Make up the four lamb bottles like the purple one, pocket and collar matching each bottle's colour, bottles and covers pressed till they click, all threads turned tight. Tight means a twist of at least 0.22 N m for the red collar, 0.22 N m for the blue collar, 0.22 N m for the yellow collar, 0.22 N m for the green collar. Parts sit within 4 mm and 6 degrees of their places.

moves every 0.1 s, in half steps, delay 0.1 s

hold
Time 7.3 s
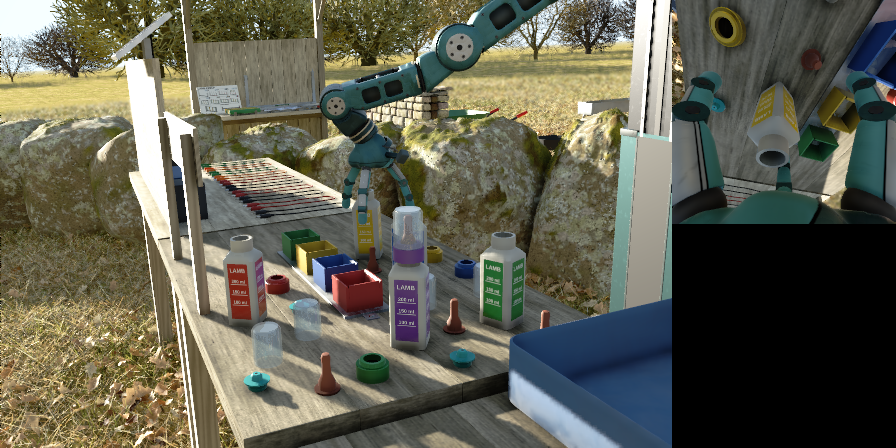C515 R515580585500600500402500479148t500416653i573542653m427542653e559499579

hold
hold
R500500500
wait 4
R500500500500494500500t500504500i496498500m504498500
R499500502498486499500t500510500i492495500m508495500
R499500506496478498500t500512500i490494500m510494500
R497498512496470498500t500510500i491495500m509495500
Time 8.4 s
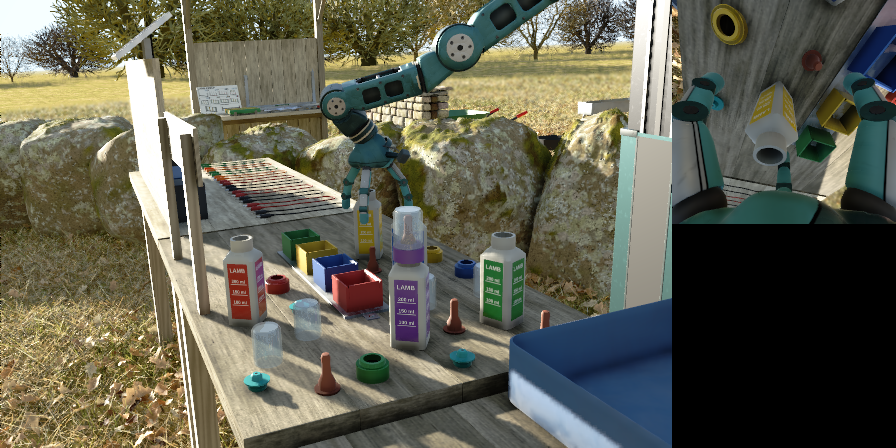C515 R515580585500600499403500474142t500421653i568540653m432540653e559499579

R495496517496466498500t500507500i491495500m509495500
R495492522496466498500t500505500i491495500m509495500
R495486522495464498500t500505500i491495500m509495500
R495484522495464496500t500506500i491495500m509495500
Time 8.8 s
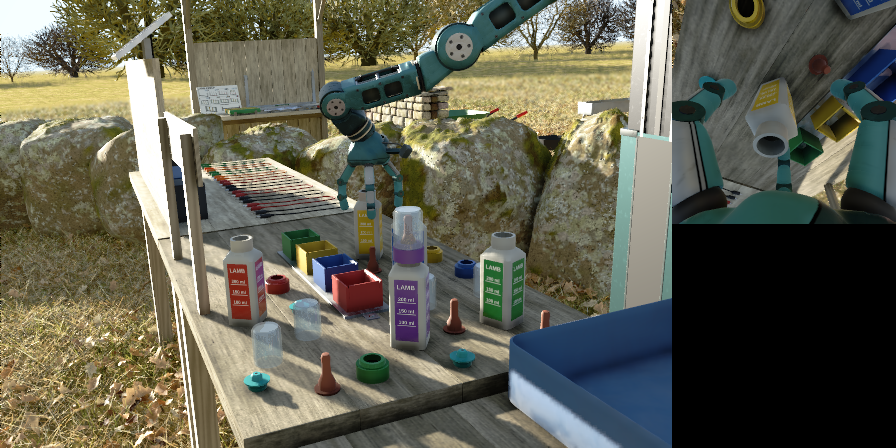C515 R514579589502600496413500451116t500432653i557533653m443533653e559499580

R496482520495466496500t500507500i490495500m510495500
R495480515497464497500t500508500i490494500m510494500
R499480508497464497500t500508500i490494500m510494500
R499476502497464497500t500508500i490494500m510494500
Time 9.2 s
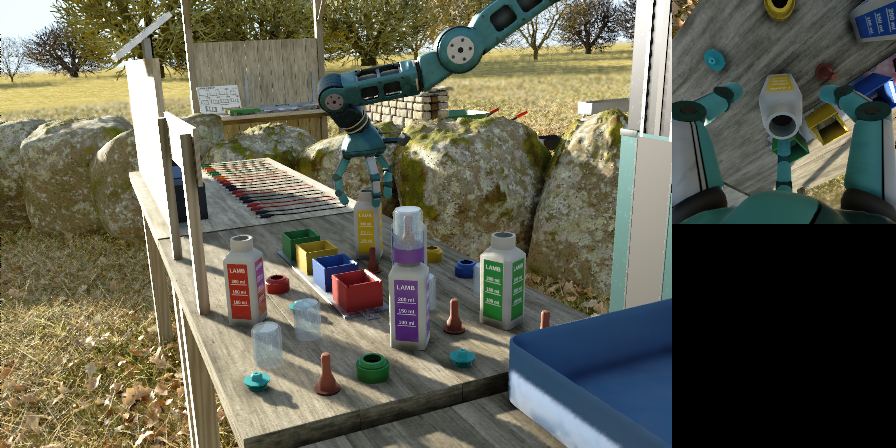C515 R513575593507600494430500429093t500440653i546526653m454526653e561500580

R500476500499464497500t500508500i495497500m505497500
R500478500500464500500t500508500i495497500m505497500
R501480498500464500500t500511500i496498500m504498500
R501482498502464501500t500504499i494496498m506496498
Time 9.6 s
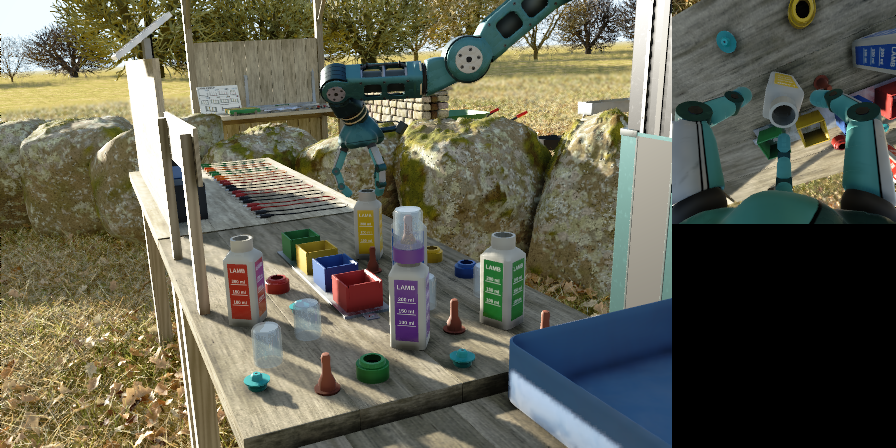C515 R513570594510599495452500413073t500451653i537521653m463521653e565505579

R500484500501464503500t500518496i476486492m524486492
R500488500501464503500t500504500i500500499m500500499
R501492498500466504500t500511498i492495498m508495498
R501496498500466504500t500496502i512507504m488507504
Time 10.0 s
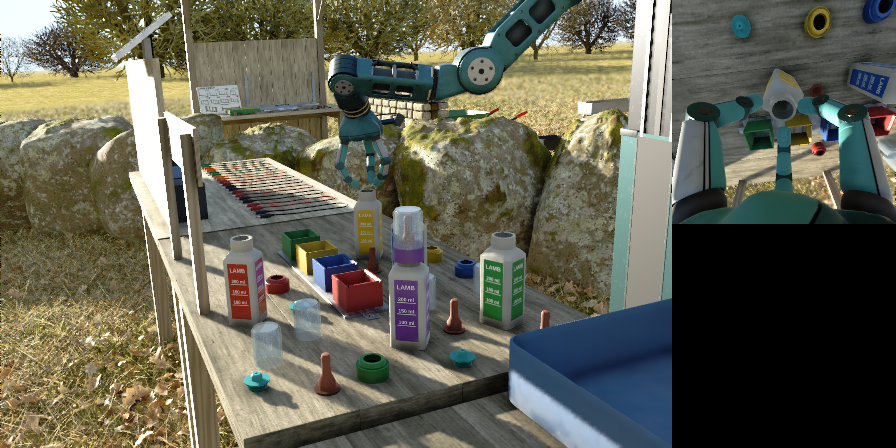C515 R513567594510600498478500403041t500465651i522513649m478513649e570511577

R500498500500464504500i508505502m492505502
R500500500500464504500
R501500498499464506500
R501500498499464506500
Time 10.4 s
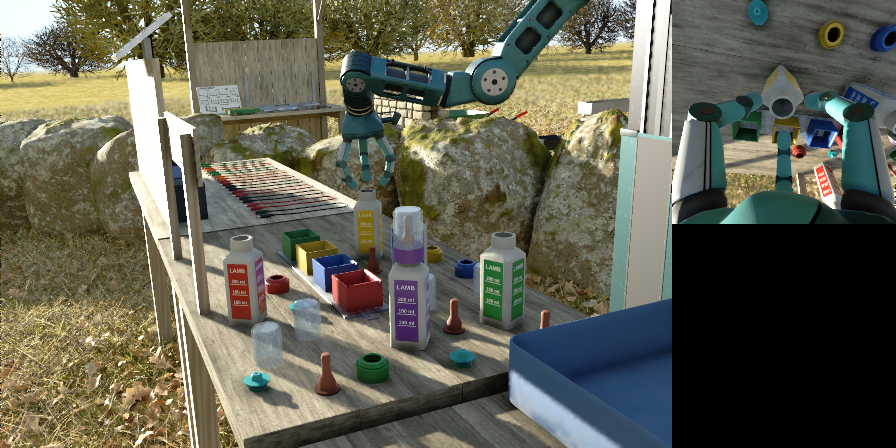C515 R513566594507600500505500400059t500462653i533519652m467519652e576516576

R502500501500464504500
R502500501498466504500
R500502500498466504500
R500502500498464504500
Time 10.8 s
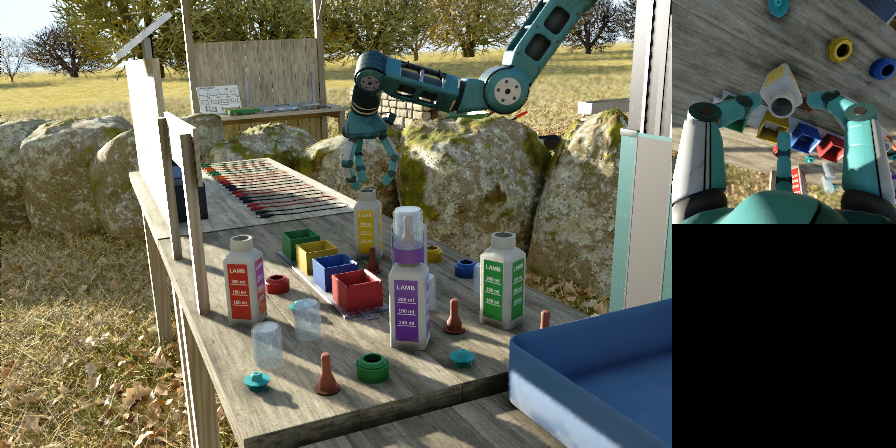C515 R514566593503600501532500405061t500461653i534520652m466520652e582521576

R500500500498466504500
R500500500498468504500
R500500500499474502500
R500500500500482500500
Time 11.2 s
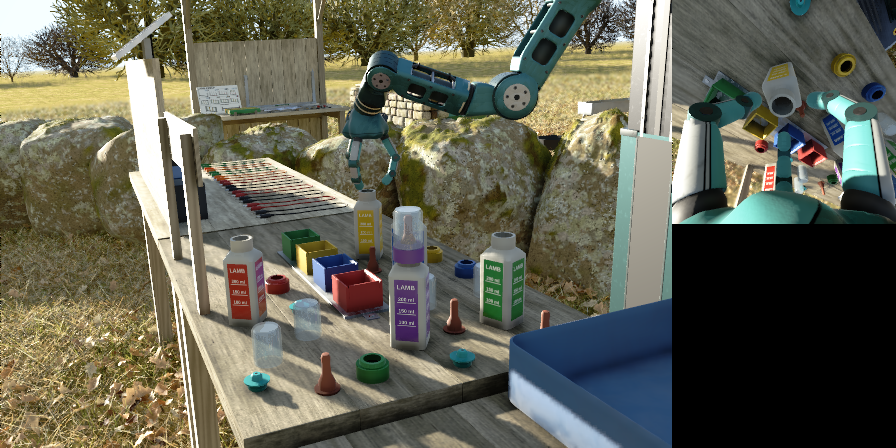C515 R513566593500600500555500417061t500461653i534520652m466520652e587524577

hold
hold
R500510500t500504499i498499500m502499500
R498520499t500506499i496498500m504498500
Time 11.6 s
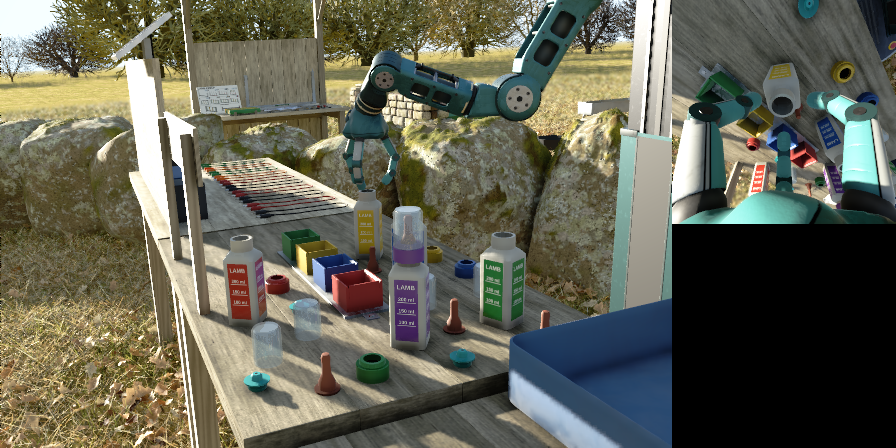C515 R513566593500600500562500421061t500461653i534520652m466520652e588524577

R497524501t500505500
R497524501t500504500i496498500m504498500
R500524500t500504500i496498500m504498500
R500520500t500505500i496498500m504498500
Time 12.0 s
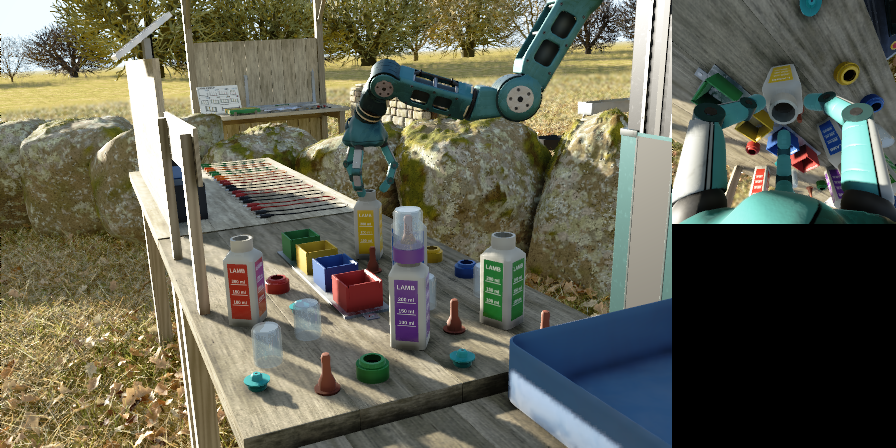C515 R513571593500600500562500421052t500467652i530517652m470517652e589525578

R500512500t500504500i496498500m504498500
R500506500t500504500i496498500m504498500
Rt500504500i496498500m504498500
Rt500504500i496498500m504498500
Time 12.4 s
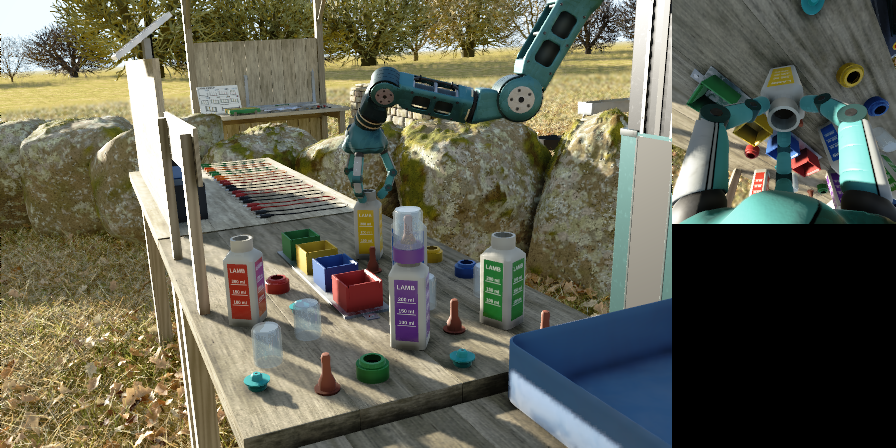C515 R513574593500600500562500421041t500472652i526515652m474515652e589525577

Rt500504500i496498500m504498500
Rt500504500i496498500m504498500
Rt500501500i499500500m501500500
R501498498500498500500t500515493i481489490m519489490
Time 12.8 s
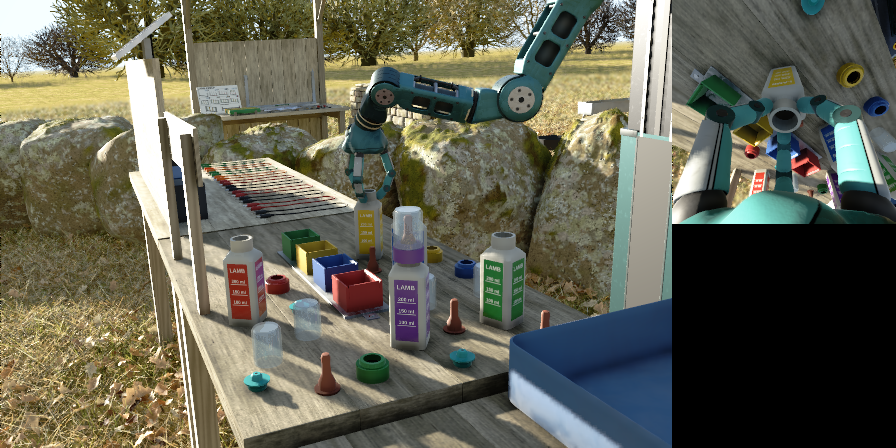C515 R513574593500600500562500421034t500476653i523513653m478513653e589525577

R499484497500494500500t500530482i464479474m535480474
R493466495500488500500t500538473i455474459m544475459
R482448486500478500500t500537475m543475461
R470434474498470499500
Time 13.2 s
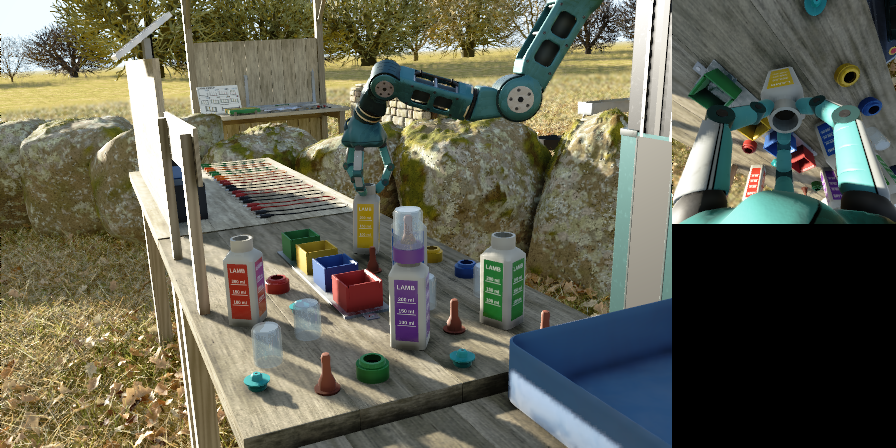C515 R512569593500600500567500426030t500478651i521512652m479512651e589525577

R456432466498468499500
R443438460500466500500
R429452452500466500500
R422470449500470500500
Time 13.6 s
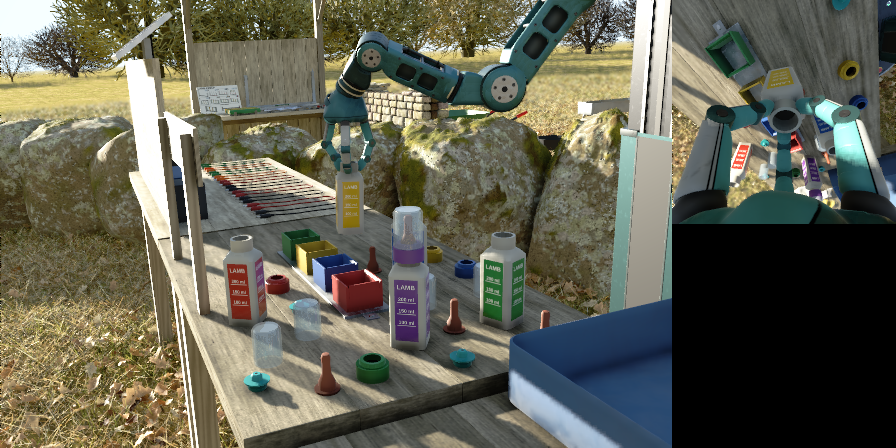C515 R501555584500600500584500445030t500478651i521512652m480512651e580519576

R424492449499472502500
R433510458499472502500
R457522473499478502500
R478524486499484502500
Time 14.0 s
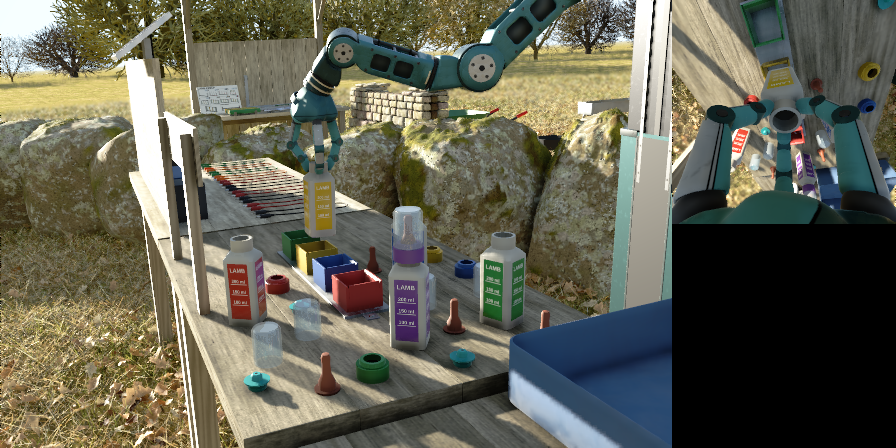C515 R487554575501600500593499462030t500478651i521512652m480512651e568509573

R493516495
R500504500499498502500
hold
hold
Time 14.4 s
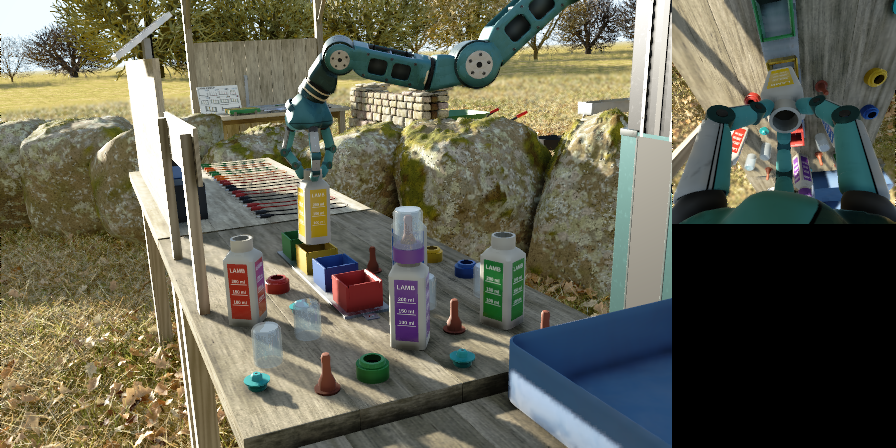C515 R484557573500600500595500469030t500478651i521512652m480512651e566507572

R498502499503502499500
R497502501503504497500
R497500501504504495500
R498502499504502495500
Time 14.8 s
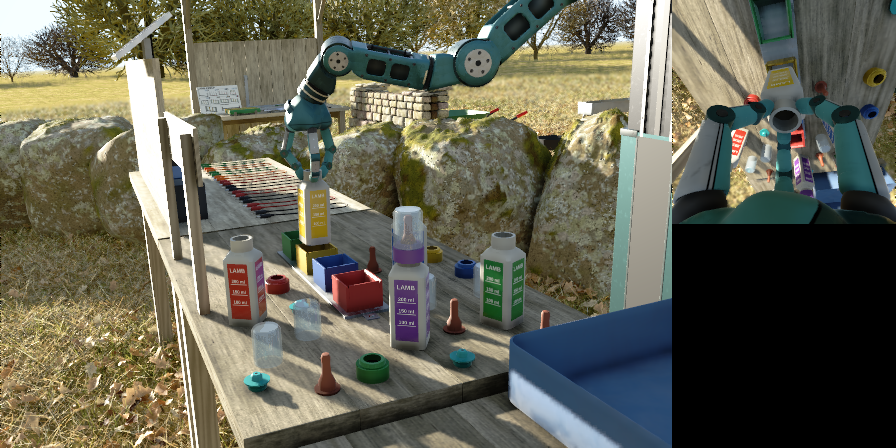C515 R484558573502600502595499468030t500478651i521512652m480512651e566506572

R498510499
R500518500
R500524500
R500530500
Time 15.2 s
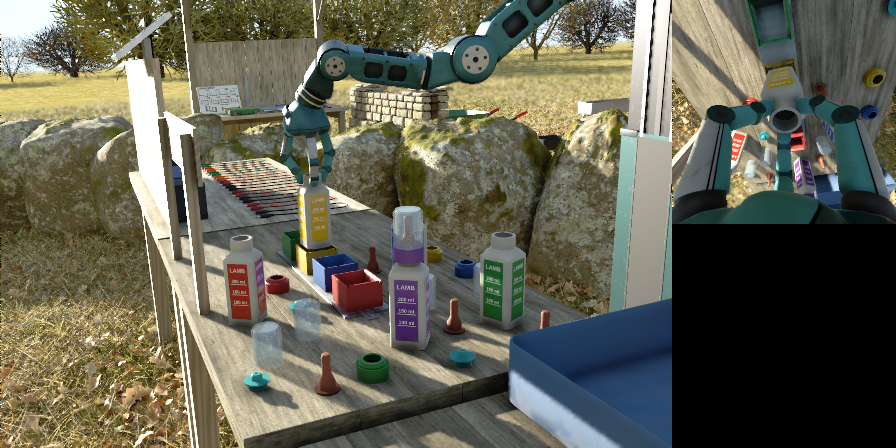C515 R484561573503600503594498467030t500478651i521512652m480512651e564505571

R500536500
R500542500
R500542500
R500536500
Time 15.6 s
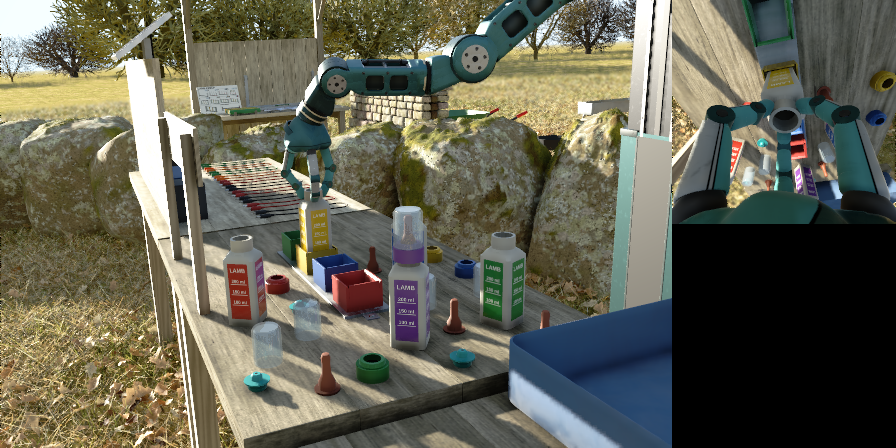C515 R484569573504600503594498467030t500478651i521512652m480512651e564504571

R500530500
R500526500
R503530499
R503536499
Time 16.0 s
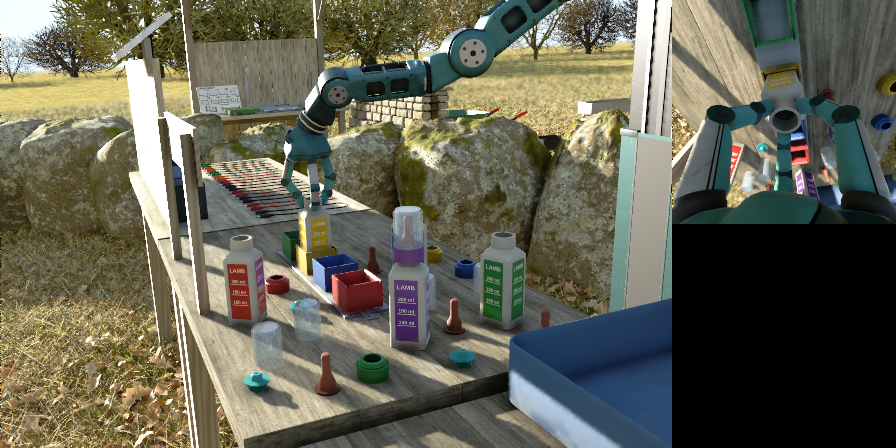C515 R483573574503600503594498467030t500478651i521512652m479512651e562502571

R501538498
hold
R501528498499502497500
R501518498
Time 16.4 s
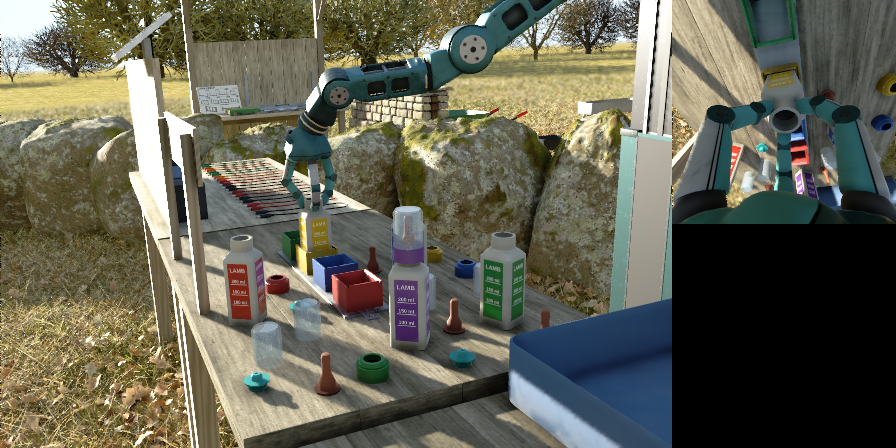C515 R483573574502600503594499467030t500478651i521512652m479512651e561500571

R501508498
R501498498
R501496498
hold
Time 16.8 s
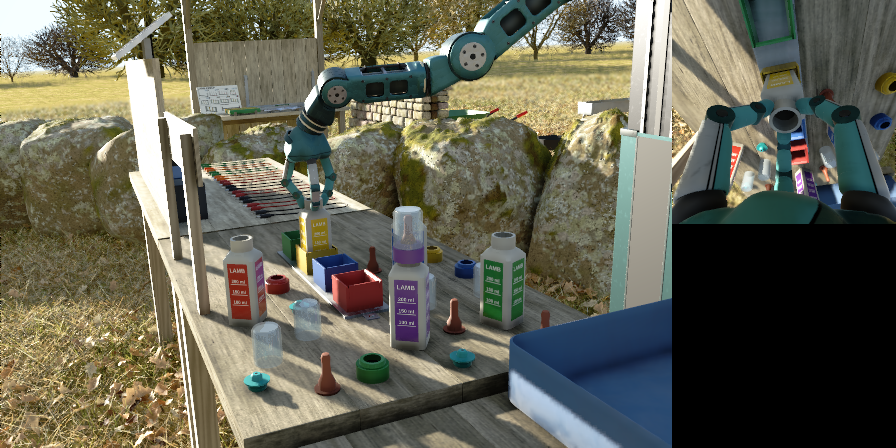C515 R483573574504600503594497467029t500478651i521512652m480512651e563503571

Ri457475461
hold
Rt500529483i465480474m535480474
R501500498t500511496i486492494m514492494
R501502498t500499500i500500501m499500500
R501506498t500499500i501500500
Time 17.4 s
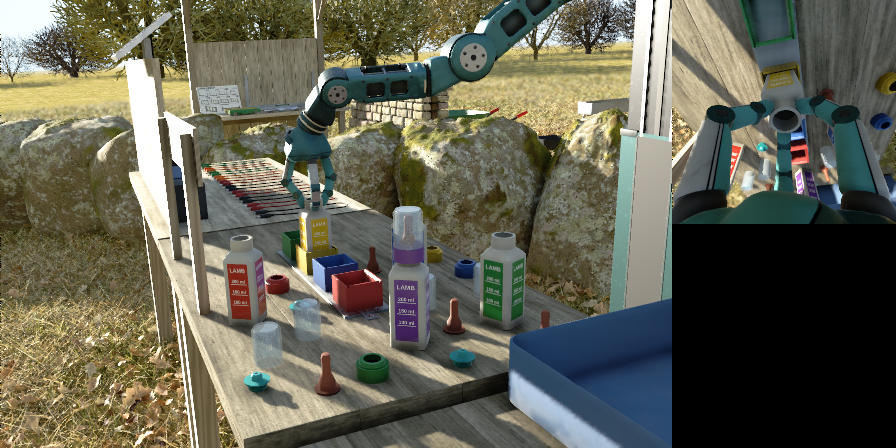C515 R483573574503600503594498467030t500478651i521512652m479512651e563504571

Rt500498500i501500500m499501500
R500490500t500498500i501501499m498501500
R500472500t500494500i504502499m495503500
R508458492500506500500t500487500i510506499m490506500
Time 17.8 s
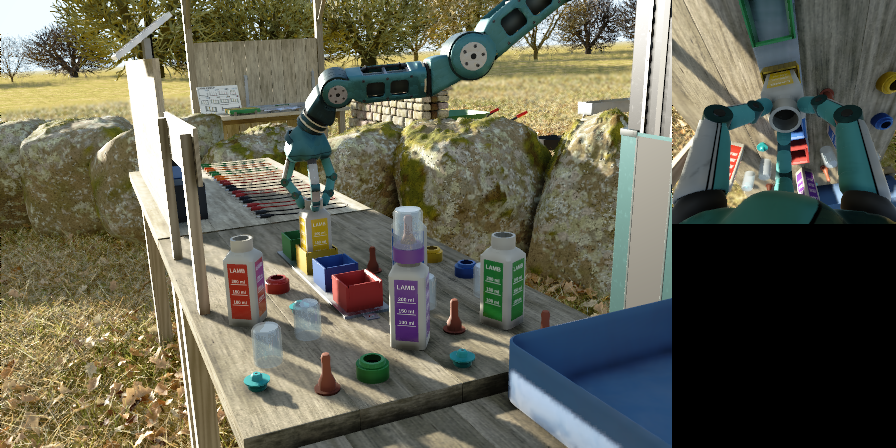C515 R484572573503600503594498466036t500475652i524514652m477513652e563503571

R521452481500514500500t500487501i512507500m490506501
R542456464500524500500i508504501
R560466448500530500500
R567478436500534500500t500499500
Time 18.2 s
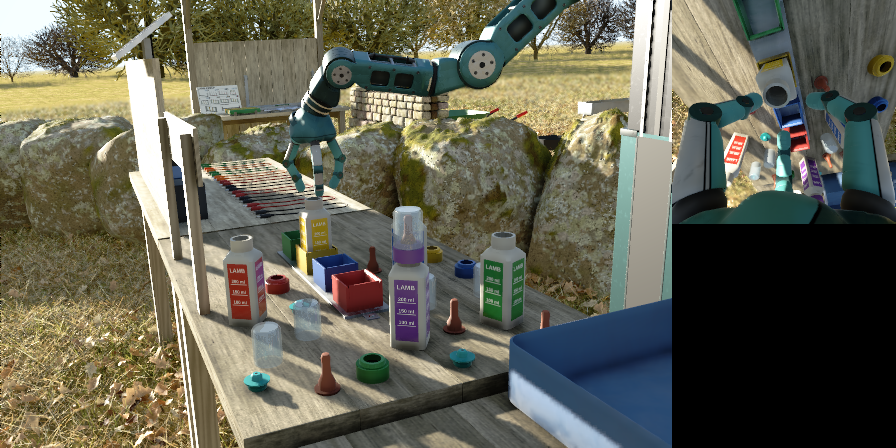C515 R488562569503600502590498457060t500462653i534520652m468519652e568508569

R569486432500534500500i499500500
R569496432500532500500
R563504436500528500500
R548508449500520500500
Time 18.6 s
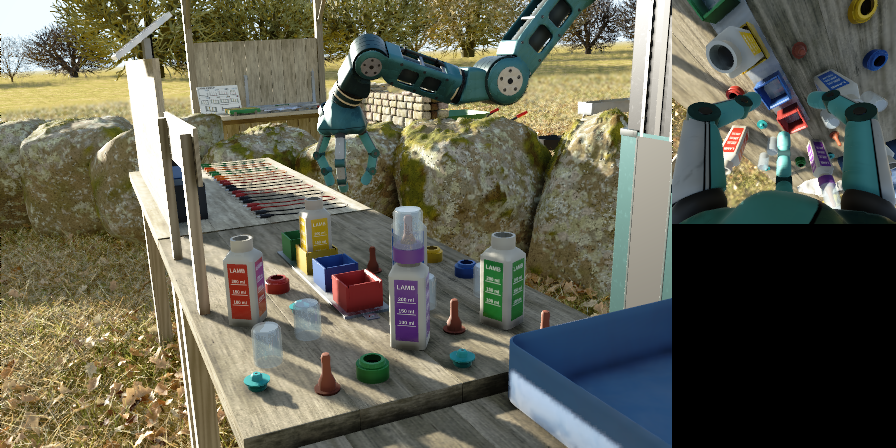C515 R503559555502600501577499436062t500461653i535520653m466519653e577516561

R532506466498512499500
R516504483499506497500
hold
hold
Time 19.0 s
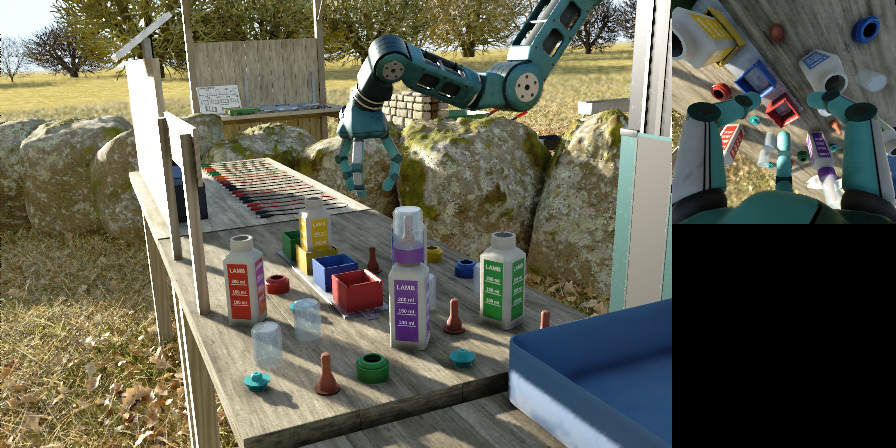C515 R511560546502600500569499428062t500461653i534520653m466519653e582518557

R499500502500500500500
B501500499
R500500500 B507500493
B519500482
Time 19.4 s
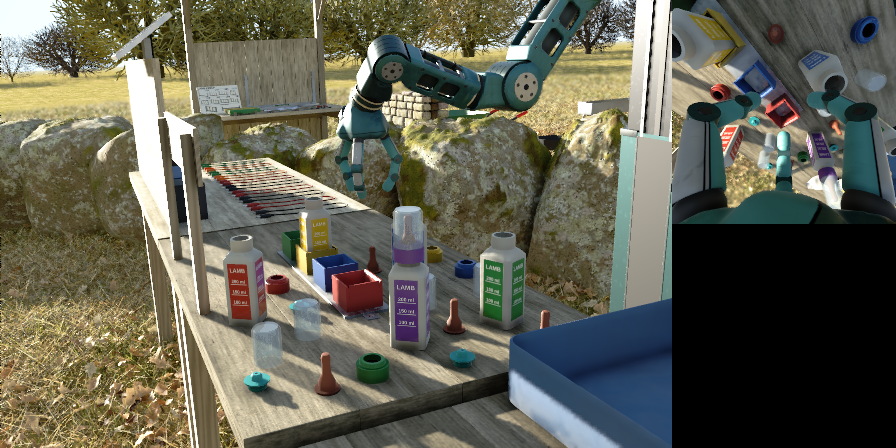C515 R511560547502600501569499428062t500461653i534520653m466519653e581518557

B533499468
R488506501 B544498456
B553497448
B559497444
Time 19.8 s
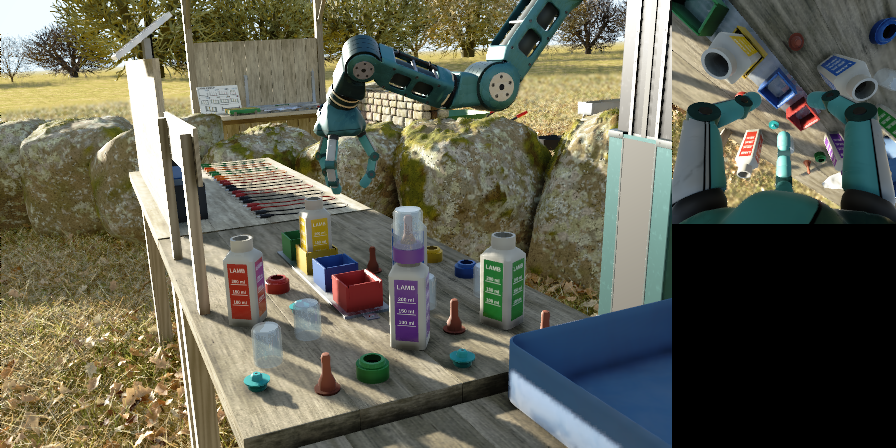C515 R496559557502600501562499422062t500461653i534520653m466519653e567518561

B561497443
R503498503 B559497443
B555497446
B548498454
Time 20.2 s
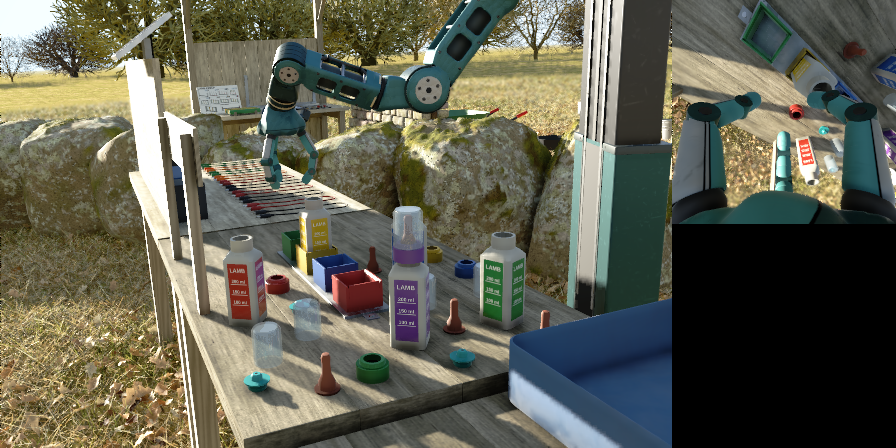C515 R467560581502600500548499412062t500461653i534520653m466519653e538518573

B538498464
R503498497 B526499475
B513499489
R509494495 B503500503
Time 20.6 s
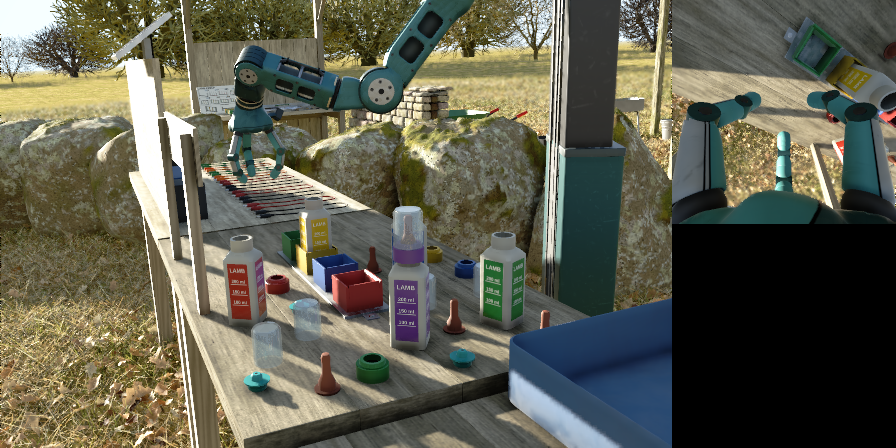C515 R451561601503600499537498407062t500461653i534520653m466519653e521518583

R509494495 B499500516
B499500531
R499500497 B501500544
B502500555
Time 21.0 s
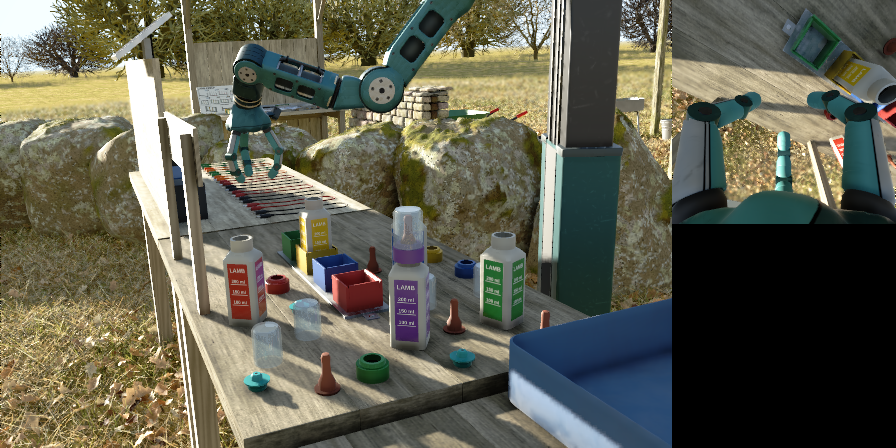C515 R451560594502600500541499409062t500461653i534520653m466519653e520518580

R495502498 B502500563
R499500497 B501500569
B501500572
B501500572
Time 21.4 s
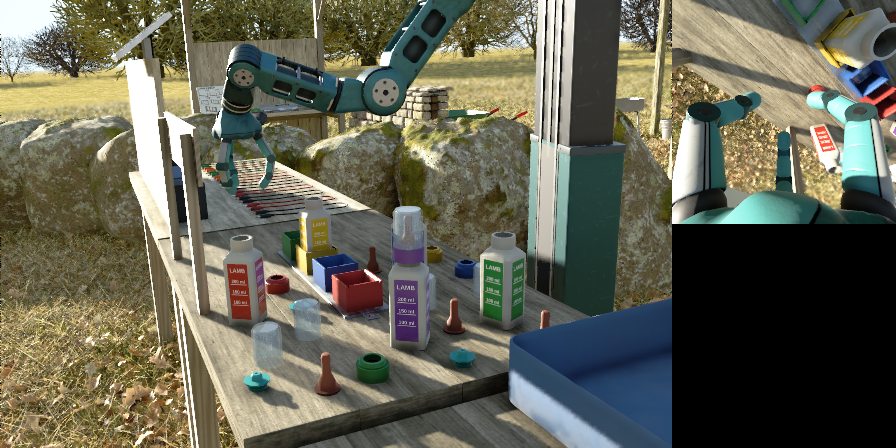C515 R449560567503600500557499418062t500461653i534520653m466519653e521517566

B501500568
B502500562
B502500554
B501500542
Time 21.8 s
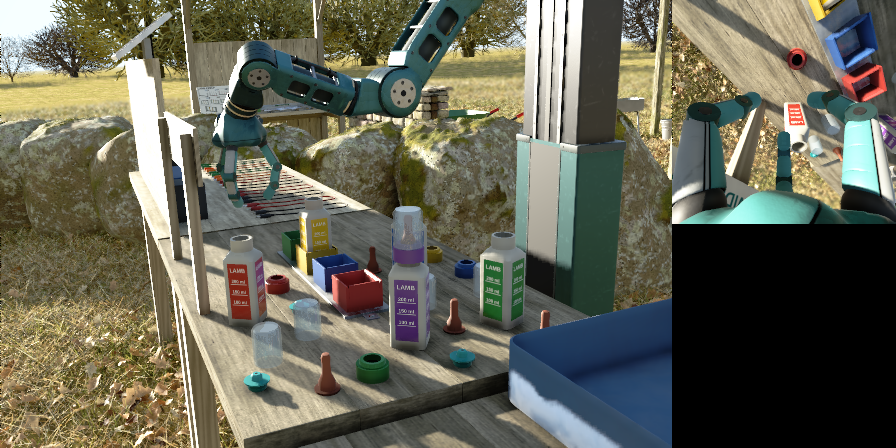C515 R455560537502600501573499432062t500461653i534520653m466519653e524517552

B500500529
R501498503 B500500514
R500500504
hold
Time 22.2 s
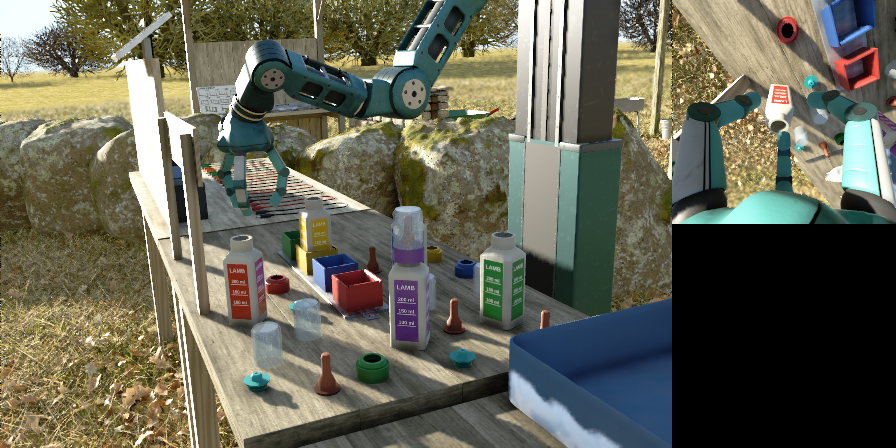C515 R459560524502600501579499439062t500461653i534520653m466519653e527517546

hold
hold
hold
hold
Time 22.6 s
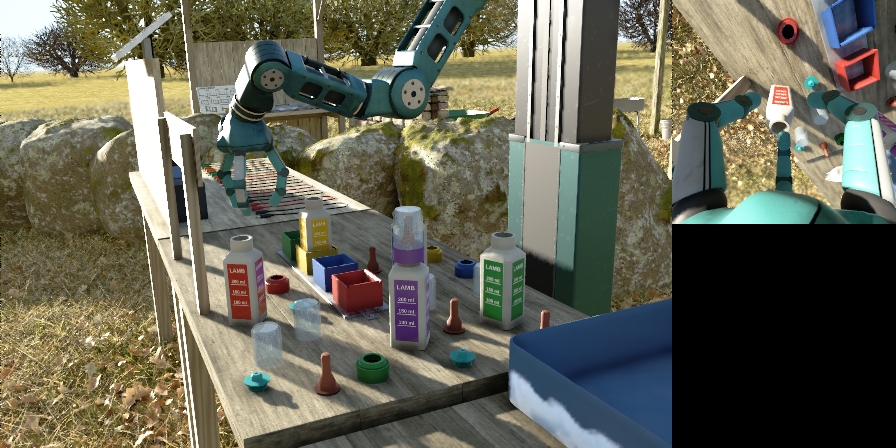C515 R459560525502600501579499439062t500461653i534520653m466519653e527518546

R497502486500504500500
R494508469500510500500
R487516449499516502500
R486522437498518504500
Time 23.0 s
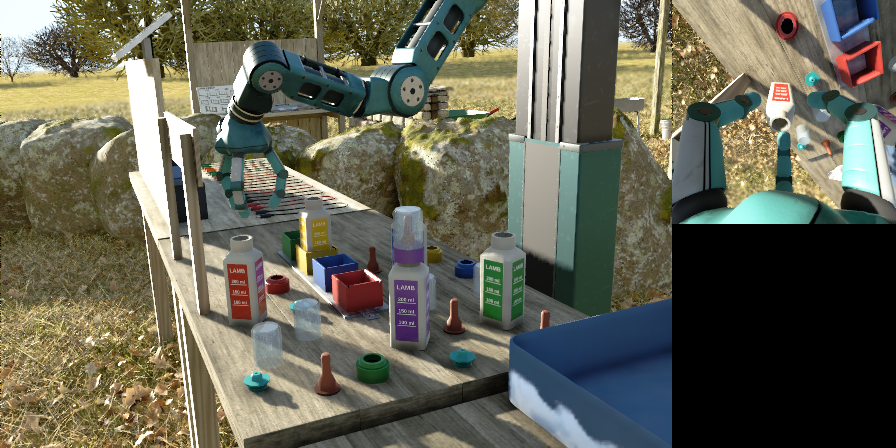C515 R458561522502600501577499436062t500461653i534520653m466519653e526516544

R488524447499514502500
R490522467499508502500
R495512487499504502500
hold
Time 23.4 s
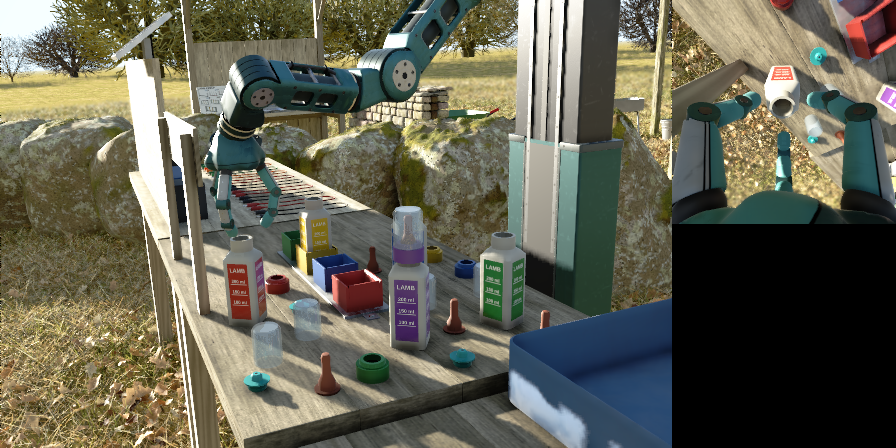C515 R455566511501600500570500429062t500461653i534520653m466519653e521509536

hold
R498508499t500503500i498499500m503499500
R498520499t500505500i496497500m504497500
R498524499t500505500
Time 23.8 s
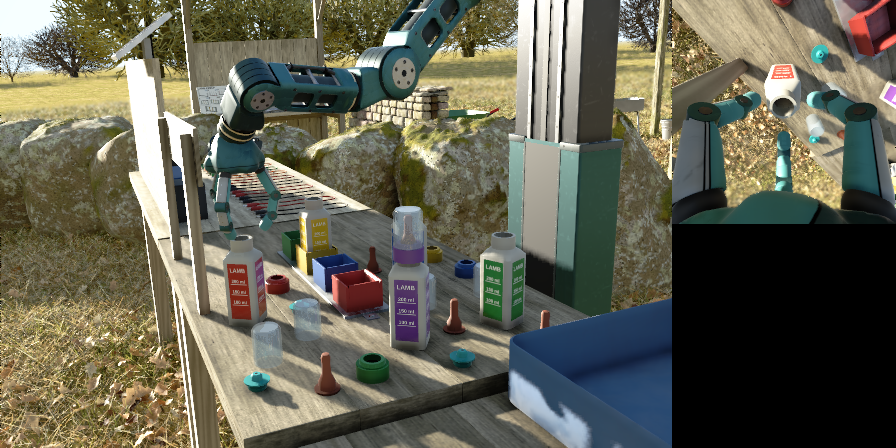C515 R455567510500600500570500428061t500461653i534520653m467519653e521508536

R500524500t500505500i496497500m504497500
R500522500t500505500i496497500m504497500
R500518500t500505500i496498500m504497500
R500512500t500505500i496497500m504497500
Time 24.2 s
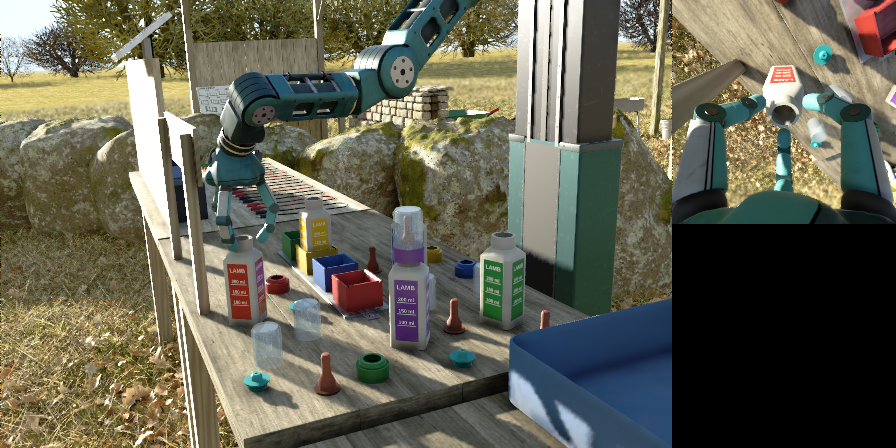C515 R455572510500600500570500428048t500468653i529517652m472516653e520507536

R500508500t500505500i496498500m504497500
Rt500505500i496498500m504497500
Rt500505500i496498500m504497500
Rt500505500i496497500m504497500
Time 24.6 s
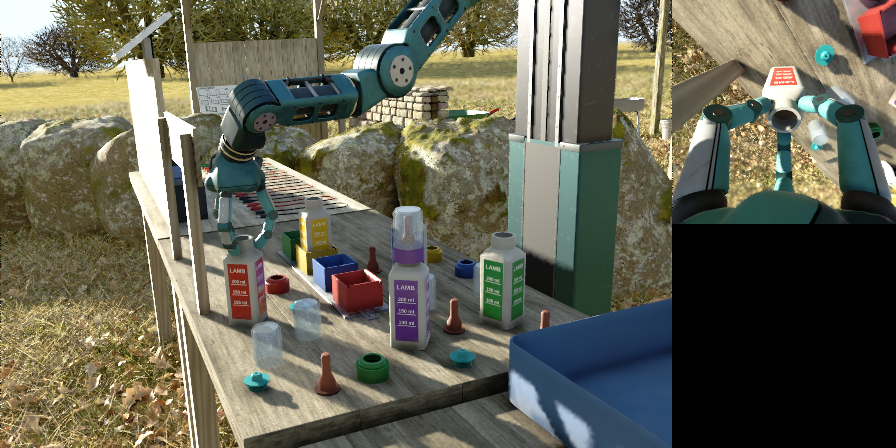C515 R455574510500600500570500428037t500474653i524514652m477513653e520507535

Rt500507497i491495496m509495496
Rt500523488i471484483m528484483
R500498500t500535477i457475465m541476465
R502484501499498502500t500538474i454474459m545474459
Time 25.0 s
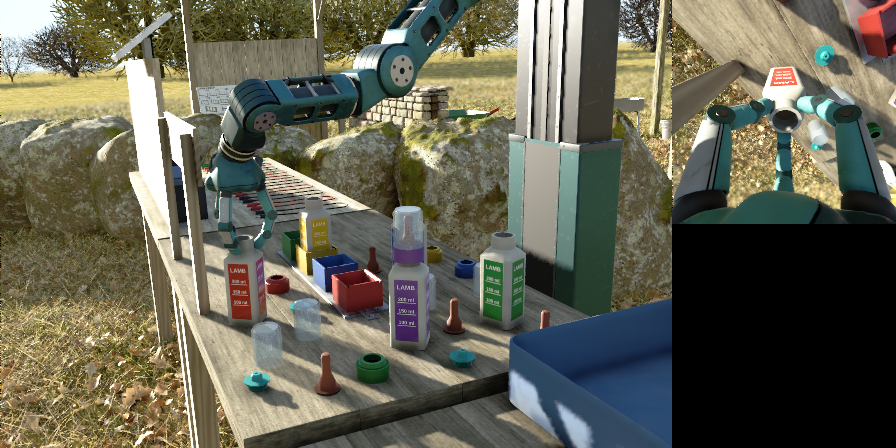C515 R455574510500600500570500428032t500477652i523513652m479512652e520507535

R506468501499494502500
R526450505500486500500
R550440511500478500500t500536475i456475460
R573446517500474500500
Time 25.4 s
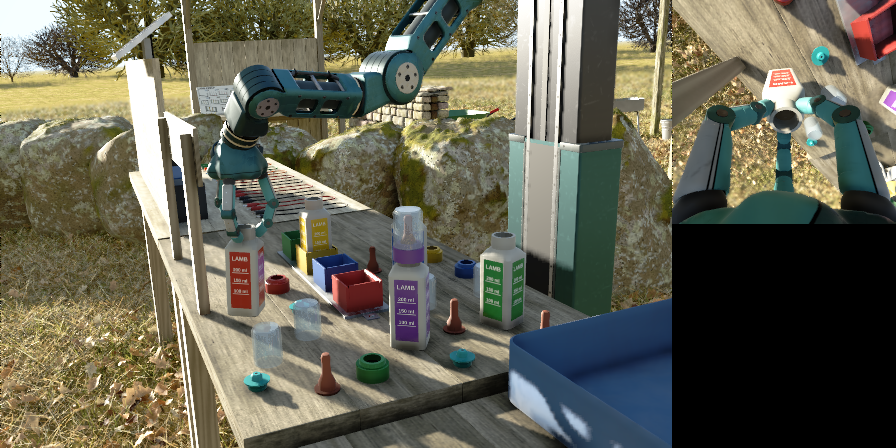C515 R457568511500600500573500432030t500478651i522512652m480512652e524511537

R585454520500470500500
R591464522501468498500
R593472523501470498500
R593478523501470498500
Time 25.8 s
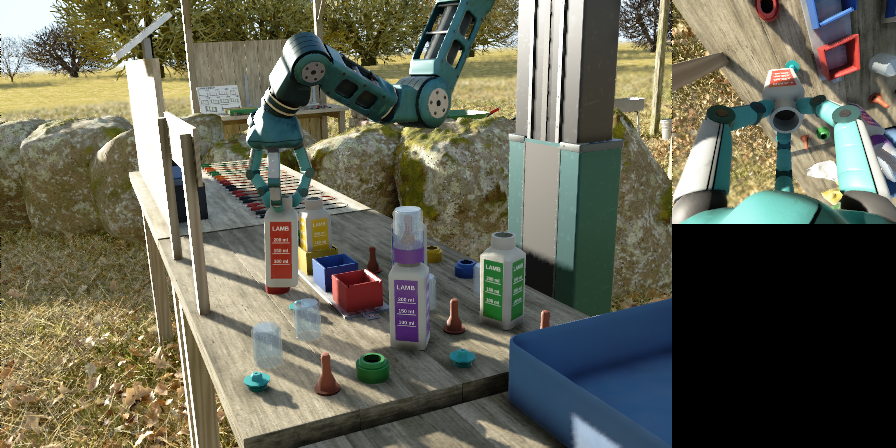C515 R475557515499600500586500449030t500478651i521512652m480512652e538523545

R593482523501470498500
R592492525501470498500
R582504523501472498500
R559516515501480498500
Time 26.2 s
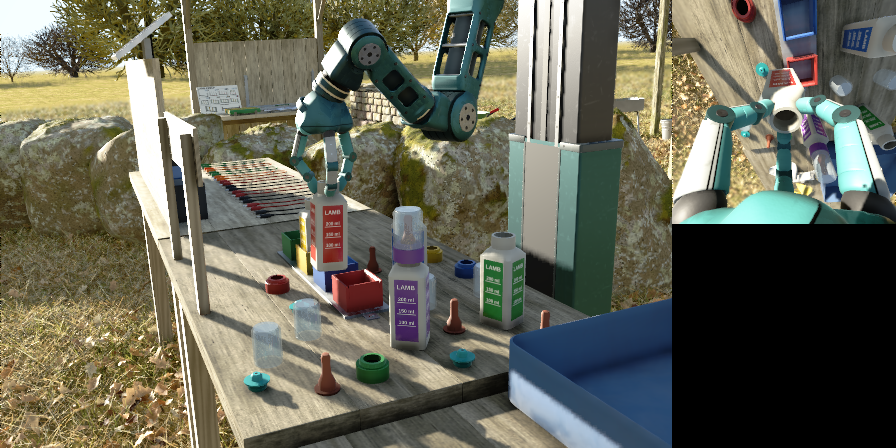C515 R495553520500600500595500470030t500478651i521512652m480512652e552531554

R532524507500488500500
R512518503
R502506501501498498500
R500502500
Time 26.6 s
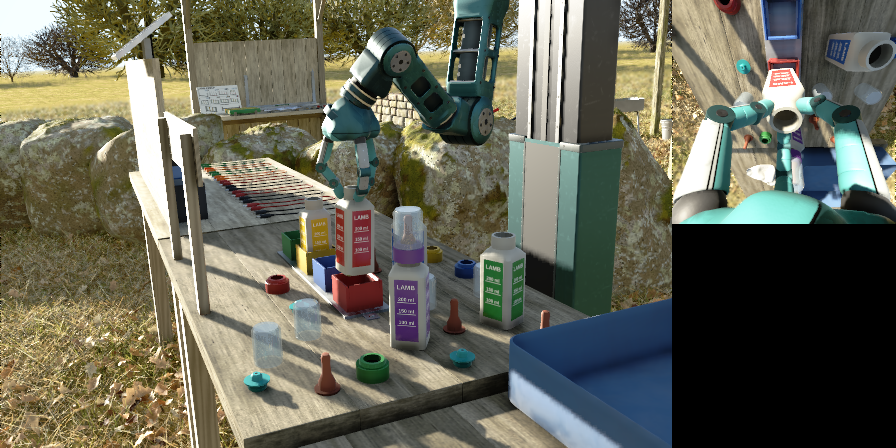C515 R504557522499600500598501481030t500478651i521512652m480512652e560533560

hold
hold
R498500499501502498500
R496500498503504497500
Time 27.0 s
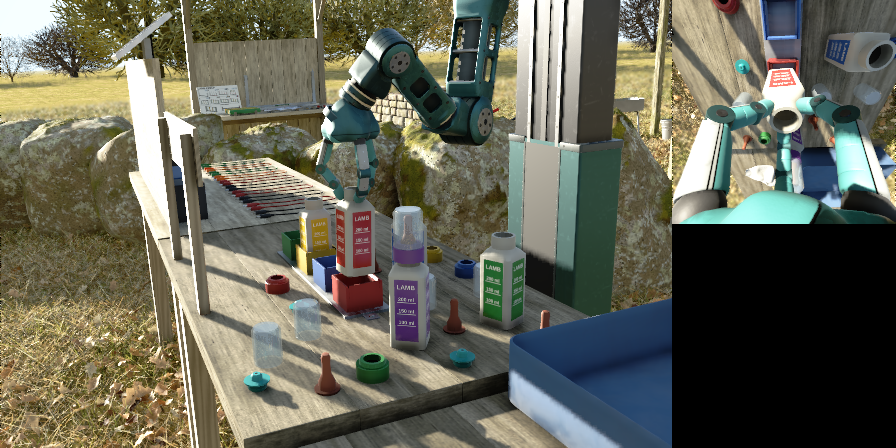C515 R504557522500600500598500481030t500478651i521512652m480512652e560533560

R496502498506506496500
R496504498506506496500
R498510499
R500516500
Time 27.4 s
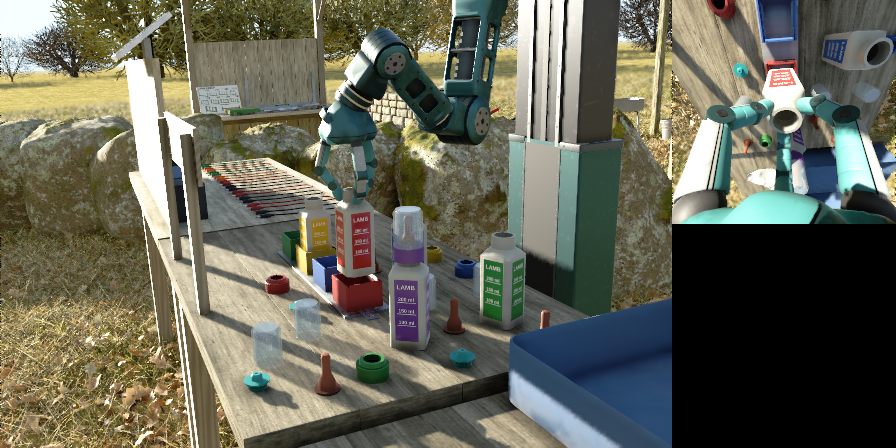C515 R503558522503600504597498477030t500478651i521512652m480512652e558533558

R502524501
R501530503
R499538502
R498542499
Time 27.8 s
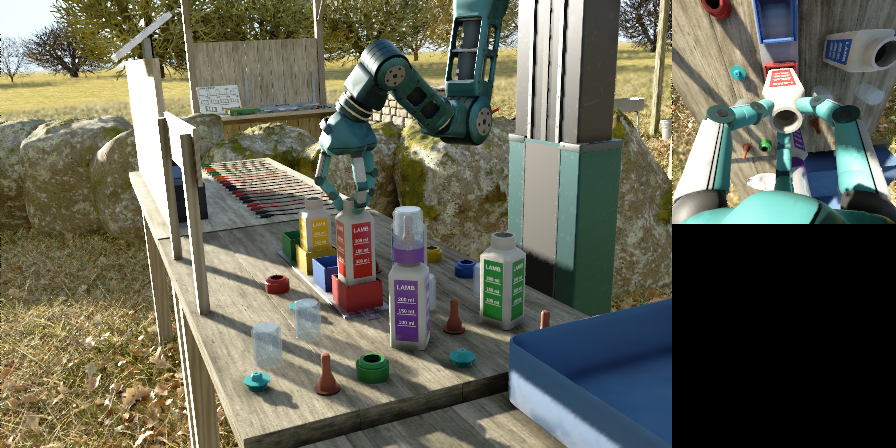C515 R503563522503600504597498477030t500478651i521512652m480512652e559533559

R501542498
R502538501
R500532500
R500526500
